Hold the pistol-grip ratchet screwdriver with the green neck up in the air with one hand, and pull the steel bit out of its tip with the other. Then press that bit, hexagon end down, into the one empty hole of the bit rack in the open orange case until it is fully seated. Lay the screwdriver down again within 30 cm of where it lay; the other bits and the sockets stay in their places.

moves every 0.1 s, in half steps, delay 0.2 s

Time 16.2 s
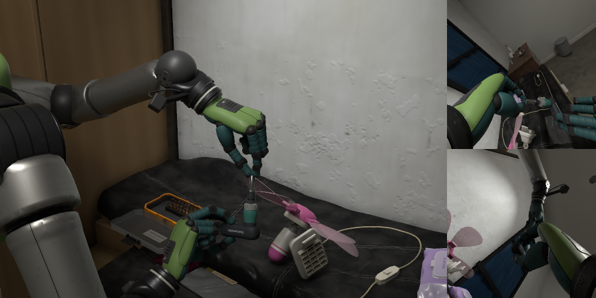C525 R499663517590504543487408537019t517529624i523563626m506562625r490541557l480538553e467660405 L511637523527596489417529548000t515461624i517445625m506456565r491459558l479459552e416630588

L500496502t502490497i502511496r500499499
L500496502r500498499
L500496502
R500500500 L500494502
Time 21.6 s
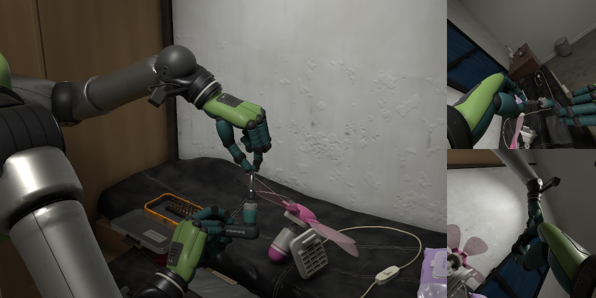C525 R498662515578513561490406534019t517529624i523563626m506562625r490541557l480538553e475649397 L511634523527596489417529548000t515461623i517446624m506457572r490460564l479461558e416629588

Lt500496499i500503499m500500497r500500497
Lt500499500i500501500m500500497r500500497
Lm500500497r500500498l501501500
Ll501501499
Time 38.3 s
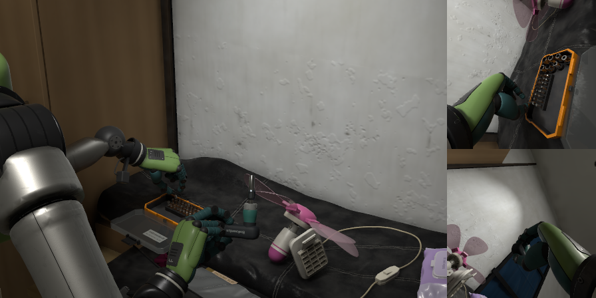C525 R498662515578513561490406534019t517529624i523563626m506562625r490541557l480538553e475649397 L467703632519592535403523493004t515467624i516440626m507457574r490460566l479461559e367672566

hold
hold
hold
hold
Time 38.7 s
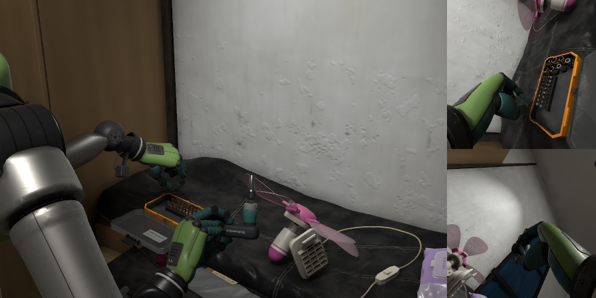C525 R498662515578513561490406534019t517529624i523563626m506562625r490541557l480538553e475649397 L467700632519592535403523493004t515467624i516440626m507457574r490460566l479461559e367672567

hold
Lt503499500i500498500m500500501
Lt524490498i499475501m499501511r500501504l500500501
Lt544472487i500449494m497475543r499495529l500502511
Lt546456471i508430477m495424546r495458553l493482538
Lt524447459m497394512r490405533l482440539
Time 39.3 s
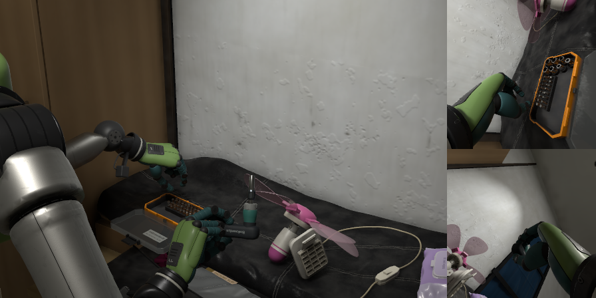C525 R498662515578513561490406534019t517529624i523563626m506562625r490541557l480538553e475649397 L467700632519592535403523493006t530462624i515425627m506458582r490461569l479461560e367672567

Lt497454461i509470479m501417483r490404500l477419512
Lt487473477i505488489r499440477l486441491
Lt491491494i502499500m502495496r503489492l498477488
Lt499506506i495521517m500516512r503506505l502493494
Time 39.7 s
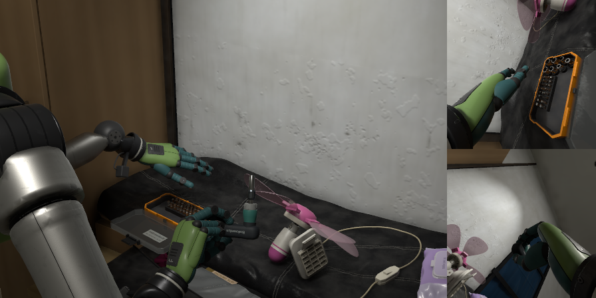C525 R498662515578513561490406534019t517529624i523563626m506562625r490541557l480538553e475649397 L467700632519592535403523493031t564402578i524361602m503352607r480366608l458393598e367672567

Lt496520513i491553528m499570519r503542519l503513508
Lt485533512i493577521m501598486r505583500l510555510
Lt472542502i497566507m502581457r506586464l516576484
Lt471538495i500539498m503536457r505553450l514558460
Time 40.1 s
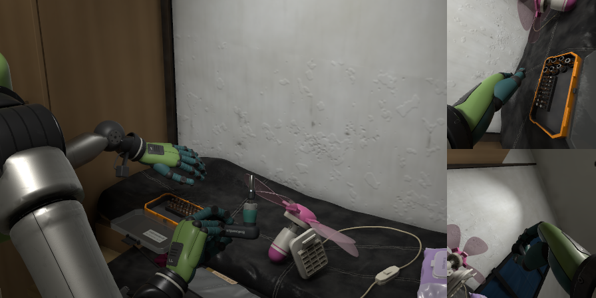C525 R498662515578513561490406534019t517529624i523563626m506562625r490541557l480538553e475649397 L467700632519592535403523493000t555411586i518395624m503398625r484388618l461391597e367672567

Lt479526492i500513498l510522461
Lt491511495i500504499m501502493
Lt496503497m500500495r500500494l501500495
L500500502498498500500t498501499i500504499
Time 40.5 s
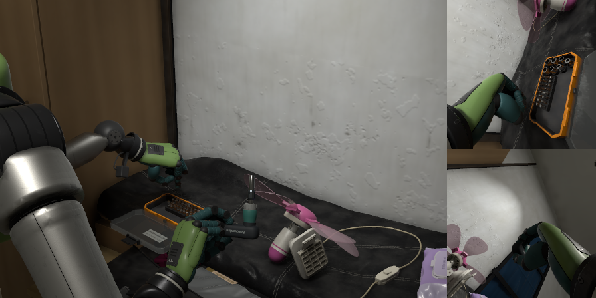C525 R498662515578513561490406534019t517529624i523563626m506562625r490541557l480538553e475649397 L467700632519592535403523493000t524454583i517447626m506456578r490460571l477461562e367672567

L502500502494498500500t499501499r500499497
L502502502488498499500t499501499
L502506504480496499500
L504510506476496499500
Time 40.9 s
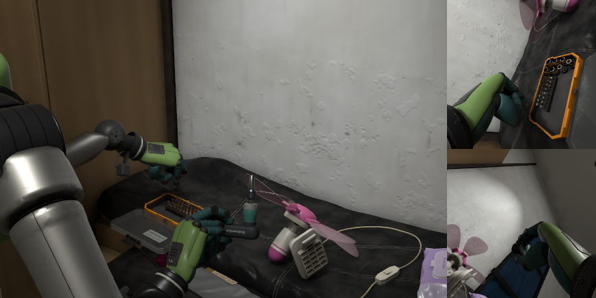C525 R498662515578513561490406534019t517529624i523563626m506562625r490541557l480538553e475649397 L467700633519593532403523491000t522455581i517451625m506456574r490460566l478461560e368671567

L504510506480496499500
L502510504486498501500
L502510502492498500500
L500512500
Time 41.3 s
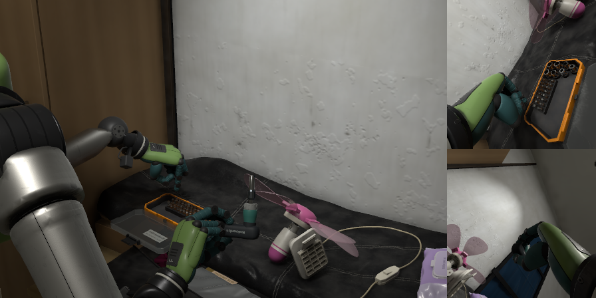C525 R498662515578514561490406534019t517529624i523563626m506562625r490541557l480538553e475649397 L468702633518597518403521485000t521456580i517452625m506456574r490460566l478461560e371670570

L500510498498500500500
hold
L500502500
hold
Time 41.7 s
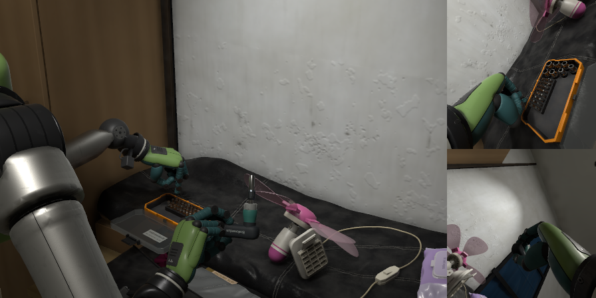C525 R498662515578513561490406534019t517529624i523563626m506562625r490541557l480538553e475649397 L468704633518597515403521484000t521456580i517452625m506456574r490460566l478461560e372670570

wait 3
L500502502
L500504502
L498506500
L498510500
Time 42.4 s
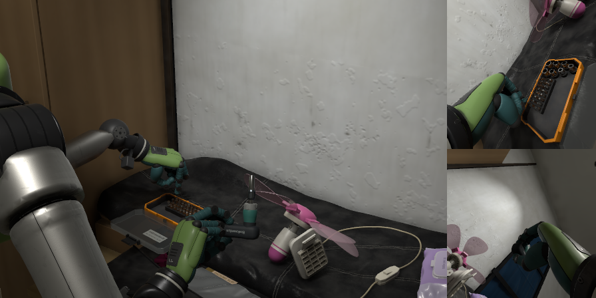C525 R498662515578513561490406534019t517529624i523563626m506562625r490541557l480538553e475649397 L468705633518597515403521484000t521456580i517452625m506456574r490460566l478461560e372669570

L498510500
L500508500
L500510500
L500510500
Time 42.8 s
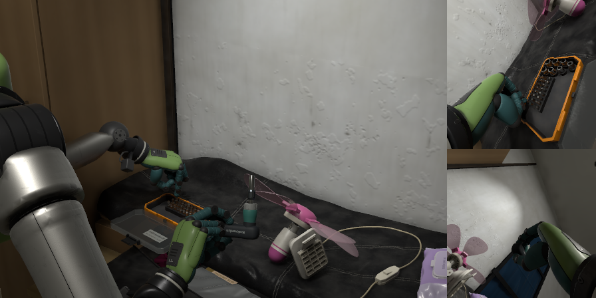C525 R498662515578513561490406534019t517529624i523563626m506562625r490541557l480538553e475649397 L468706633518597515403521484000t521456580i517452625m506456574r490460566l478461560e372670570

L500512500
hold
L498512498
hold
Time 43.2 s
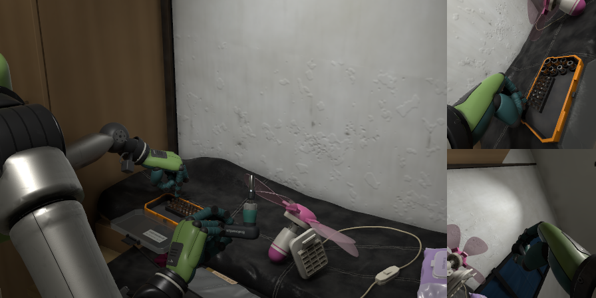C525 R498662514578513561490406534019t517529624i523563626m506562625r490541557l480538553e475649397 L468707633519597516404521484000t521456580i517452625m506456574r490460566l478461560e372670570

Li501504499
hold
L498506496i501505498
L498496496
L498486496i501505498
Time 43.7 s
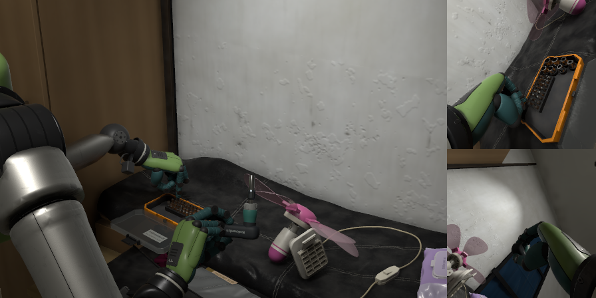C525 R498662515578513561490406534019t517529624i523563626m506562625r490541557l480538553e475649397 L468708634519597516404521484000t521456580i517449625m506456574r490460566l478461560e372670570

L500476500
L500476502
L500486502
L500496500i499498501
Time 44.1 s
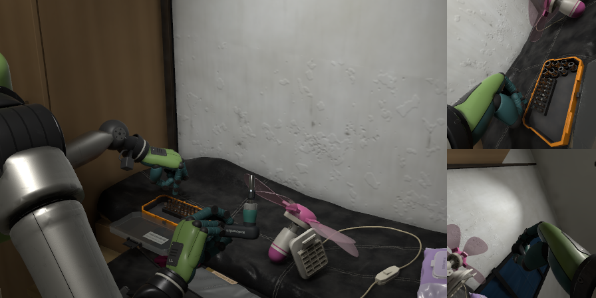C525 R498662515578513561490406534019t517529624i523563626m506562625r490541557l480538553e475649397 L468704633518597515403521484000t521456580i518456623m506456574r490460566l478461560e372670570

hold
hold
R494502506496500500500 L500490498i500498501
R487506515492498502500 L502480496
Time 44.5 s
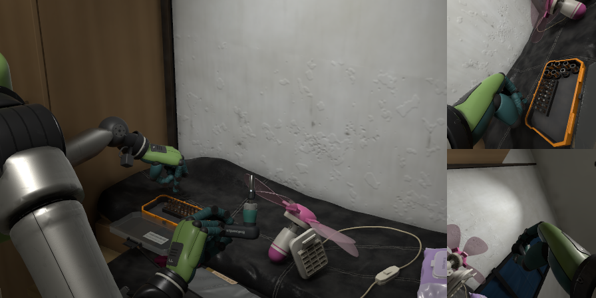C525 R498662515578513561490406534019t517529624i523563626m506562625r490541557l480538553e475649397 L468703633518597515403521484000t521456580i518454624m506456574r490460566l478461560e372669571

R475510527484494505500 L502464494e506500498
R468514540478492507500 L504450492
R463520552472492507500 L503438488
R463524560468492510500e490530531 L501430484
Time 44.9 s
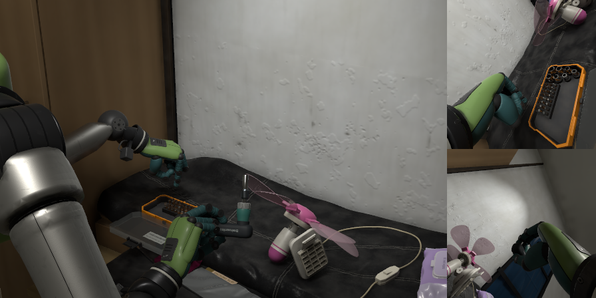C525 R494664519576521562491410542019t517529624i523563626m506562625r490541557l480538553e474651397 L468697632518597515404521484000t521456580i518453624m506456574r490460566l478461560e372669570

R465526566466490510500e492532538 L503428480
R472528570466488510500e494534546 L503428478
R478530571466488510500e503532556 L503436478
R484532571464490510500e519526567 L501446480
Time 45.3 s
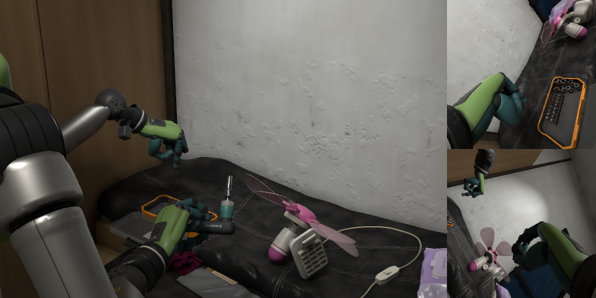C525 R486670532570540559494421562019t517529624i523563626m506562625r490541557l480538553e472657404 L469682628518597516404521484000t521456580i518453624m506456574r490460566l478461560e373669572

R492534573464490510500e536516576 L501462486
R498536572465488512500e548506584 L501474490
R504536572465488512500e555494587
R508536570466490510500e557486591 L500496500
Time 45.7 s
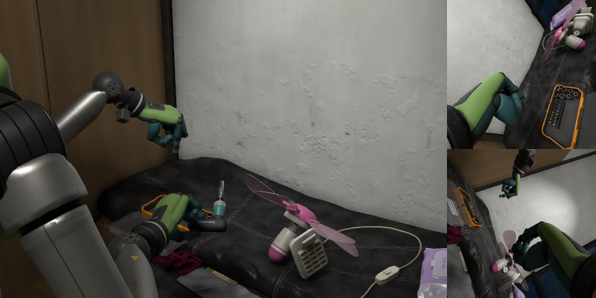C525 R483679548562560551493439579019t517529624i523563626m506562625r490541557l480538553e475663418 L469672625518597516403521484000t521456580i518453624m506456574r490460566l478461560e375668573

R513538567466490510500
R519540567465490512500
R525540563469490512500
R531542562472490509500
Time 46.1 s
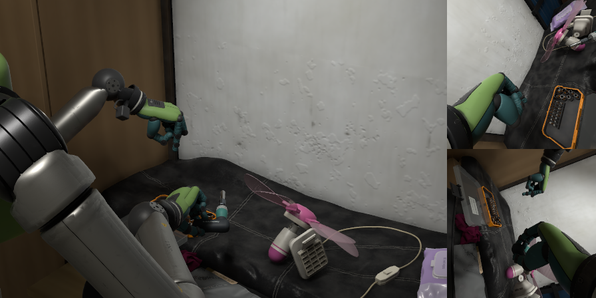C525 R485688563553576538490461592019t517529624i523563626m506562625r490541557l480538553e487660438 L469671624518597515403521484000t521456580i518453624m506456574r490460566l478461560e375667573

R541546558478492507500
R551550555484496505500
R558550547490498505500
R560550539
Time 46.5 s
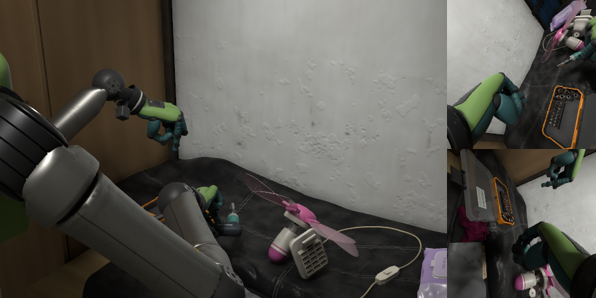C525 R493698576547585525486479597019t517529624i524563626m506562625r490541557l480538553e494654456 L469671624518597515403521484000t521456580i518453624m506456574r490460566l478461560e375667573

R553544527
R543538516
R526526509
R512518503
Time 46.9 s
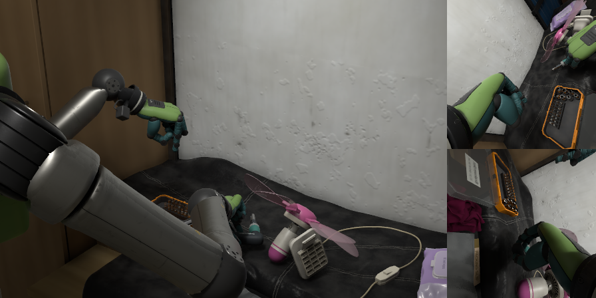C525 R505709583545586523486482597019t517529624i524563626m506562625r490541557l480538553e495651466 L469671624518597515403521484000t521456580i518453624m506456574r490460566l478461560e375667573

R504512502
hold
hold
R500502500
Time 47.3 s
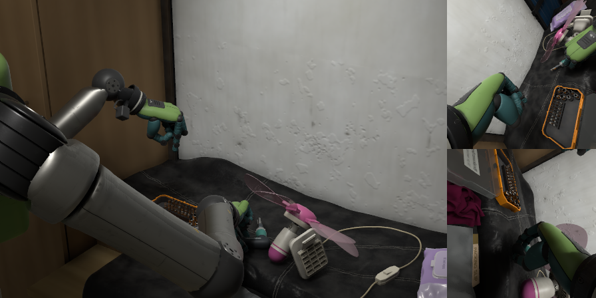C525 R508712584545586523486482597019t517529624i524563626m506562625r490541557l480538553e494652468 L469671624518597515403521484000t521456580i518453624m506456574r490460566l478461560e375667573

hold
hold
Rt501519494i499490497m500491496l500500501
Rt500507498i500496499m500497499
Rt500499500i500501500m500501500l501500500
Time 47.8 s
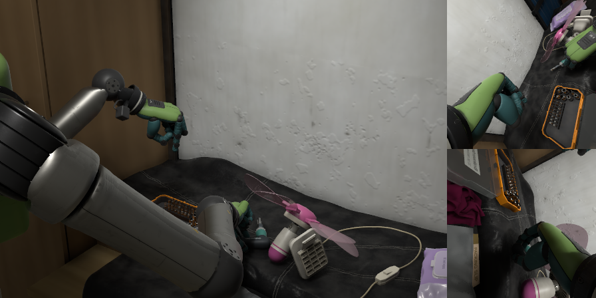C525 R507712584545586523486482597019t517529624i524563626m506562625r490541557l480538553e494652468 L469671624518597515403521484000t521456580i518453624m506456574r490460566l478461560e375667573

Rt500499500m500501500l501500500
Rt500498500i499502500m500501500
Rt500498500i500502500m500502500
Rt500494500i500506499m500506499r500499501l500500501
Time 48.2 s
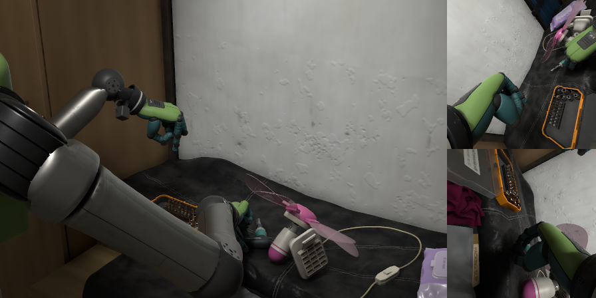C525 R507712584545586523486482597022t517527624i524565626m506564626r490541557l479538554e494652468 L469671624518597515403521484000t521456580i518453624m506456574r490460566l478461560e375667573

R502502498t500488500i500510499m500513499r500500503l500500502
Rt499483500i500512500m500514500r500499503l500501504
Rt499483500m500509500r500501505
Rt500486500r500499505l500501503
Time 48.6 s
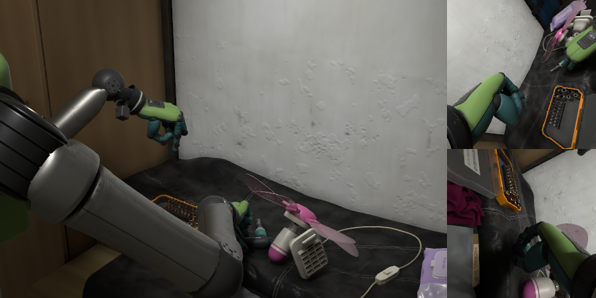C525 R508712584545586523486482597032t516523624i524571625m506571625r490541558l479538554e494652468 L469671624518597515403521484000t521456580i518453624m506456574r490460566l478461560e375667573

R500504500t501489500r500499504l500500502
Rr500499503l500500502
Rt502495500
Rt502496501
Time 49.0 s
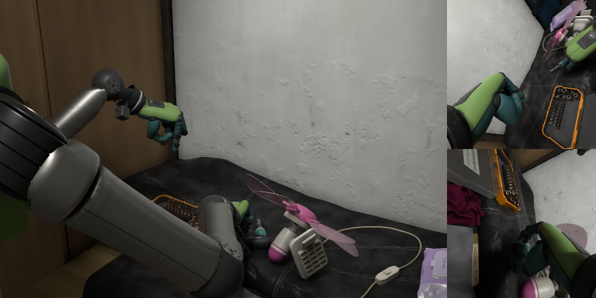C525 R508712585545586523486482597055t513510624i524579626m506579625r490540564l478539558e494652468 L469671624518597515403521484000t521456580i518453624m506456574r490460566l478461560e375667573

Rt503498501
R500502496
R492490492t504499500
R480474491t503500500e509494486
R469456490t500505500
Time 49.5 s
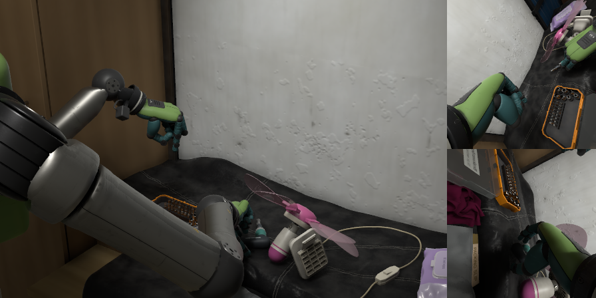C525 R507712584545586523486482597056t515508624i524579626m506580625r490540566l478539560e494652468 L469671624518597515403521484000t521456580i518453624m506456574r490460566l478461560e375667573

R465446486t499506500
R463442484
R463444484
R467452486t499501500
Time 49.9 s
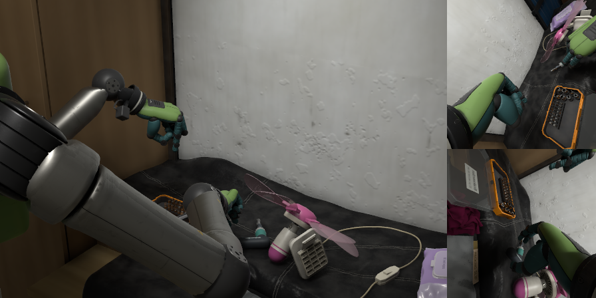C525 R501702581545586523486481597052t516513624i524579626m506580625r490540566l478539560e496651464 L469671624518597515403521484000t521456580i518453624m506456574r490460566l478461560e375667573

R475464489
R486480495
hold
hold
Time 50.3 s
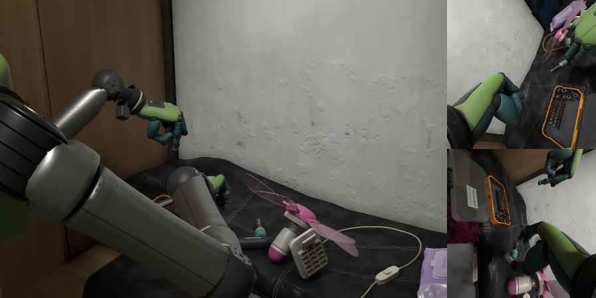C525 R494693578545586523486481597051t515514624i524579626m506580625r490540566l478539560e498650461 L469671624518597515403521484000t521456580i518453624m506456574r490460566l478461560e375667573

Li499499500
Lt500500508i499491502m500500504r500500501
Lt498508529i499474505m499497521r500502513l500502505
Lt496532542i501456502m498476542r499493537l500499526
Lt495551533i503458499m498452543r497456553l497475545
